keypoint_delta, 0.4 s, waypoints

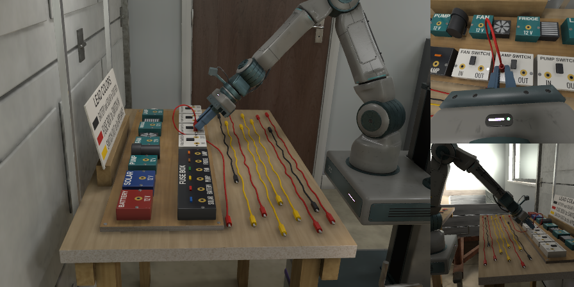R -38 426 1254, -69 70 -18, -26 0 97, 11. Base. Camera 1266, 1 36 93, 100 -3 0

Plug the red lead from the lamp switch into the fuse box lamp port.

R500498500502498489496498510 B500500500
